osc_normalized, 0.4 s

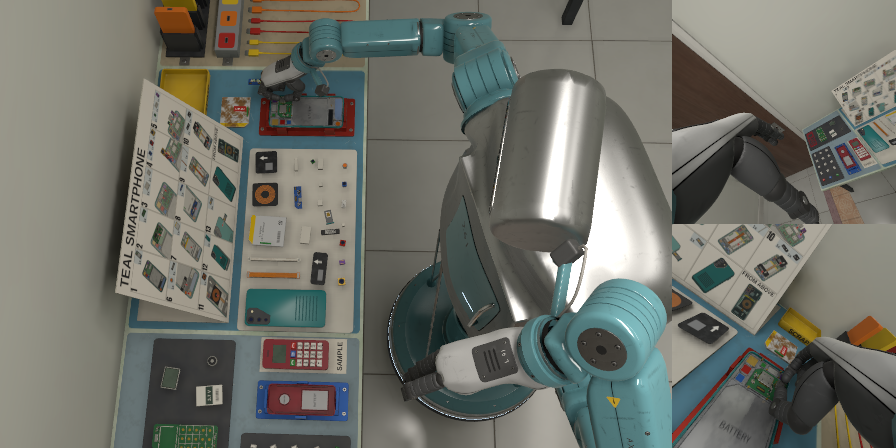R 370 -528 851, 4 11 -99, 94 -34 0, 2, tips 18 34 107, 19 57 107, 7 45 65. L 256 198 1483, 0 0 -100, -100 0 0, 96, tips 15 12 123, 21 -106 124, 4 -106 125. Base. Camera 387 268 2296, -4 -32 -95, -97 24 -4

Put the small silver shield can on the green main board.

[0.000, 0.000, 0.000, 0.000, 0.000, 0.000, 0.89, 0.000, -0.029, 0.004, -0.004, 0.027, 0.004, 0.000, -0.003, 0.013, 0.000, 0.000, 0.000, 0.000, 0.000, 0.000, -1.00, 0.000, 0.000, 0.000, 0.000, 0.000, 0.000, 0.000, 0.000, 0.000, 0.000, 0.000, 0.000]
